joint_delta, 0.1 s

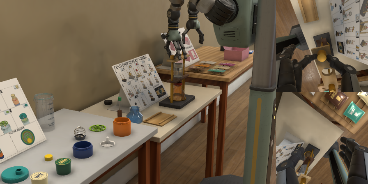R joints 133 65 -135 114 -79 14 -84, 449 -398 331, -1 0 -100, -79 -62 0, 100, tips 0 -59 145, 23 58 147, 0 58 147, -23 57 147. L joints 126 4 -123 116 -49 21 -1, 411 -6 310, 0 1 -100, 94 -34 0, 21, tips 0 19 144, 23 -78 145, 0 -19 146, -23 -78 145. Torso joints 793. Base. Camera -485 1948 732, 48 -83 -29, -87 -50 -1

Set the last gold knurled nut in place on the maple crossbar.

R498499500499502500500501i500499500m500500500r500500500 L527484465503548508240485t500482493i500500500m500532484r500500500 T501 B500500500
